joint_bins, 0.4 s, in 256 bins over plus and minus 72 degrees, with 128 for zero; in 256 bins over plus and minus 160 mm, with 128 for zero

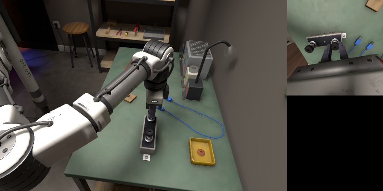R joints 36 89 -83 109 91 -97 54, 689 152 958, 0 0 -100, -34 94 0, 23. Torso joints 659. Base. Camera 782 -235 1408, -22 69 -69, 94 35 4

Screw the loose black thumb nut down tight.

128 127 127 128 127 129 211 27 131 128 128 128
